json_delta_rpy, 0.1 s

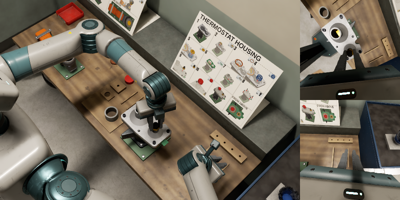R 581 -406 990, 62 -11 -78, -18 -98 0, 18. L 490 -153 1062, 0 0 -100, 90 -45 0, 25. Base. Camera 32 -588 2234, 38 38 -84, 71 -70 0

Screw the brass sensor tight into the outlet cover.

{"left": {"grip": 0.11}}
